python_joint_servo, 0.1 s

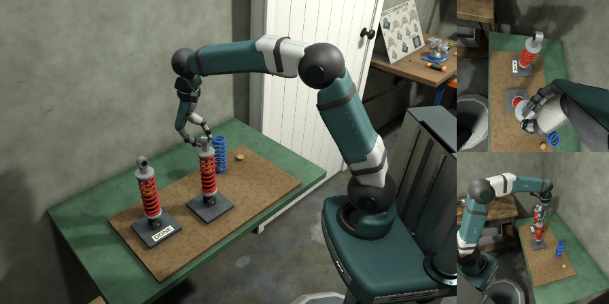R joints 34 23 82 75 -22, 458 -271 301, -59 13 -80, 78 -17 -60, 24, tips 15 27 124, 22 66 125, 4 66 125. Torso joints 609. Base. Camera 477 624 928, -8 -79 -60, -99 12 -2
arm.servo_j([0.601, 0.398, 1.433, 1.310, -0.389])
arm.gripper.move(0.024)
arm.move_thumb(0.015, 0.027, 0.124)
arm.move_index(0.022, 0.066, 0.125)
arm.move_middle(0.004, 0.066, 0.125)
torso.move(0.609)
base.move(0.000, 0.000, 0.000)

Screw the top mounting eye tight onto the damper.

arm.servo_j([0.639, 0.388, 1.449, 1.304, 0.080])
arm.gripper.move(0.009)
arm.move_thumb(0.016, 0.036, 0.122)
arm.move_index(0.021, 0.062, 0.124)
arm.move_middle(0.004, 0.063, 0.124)
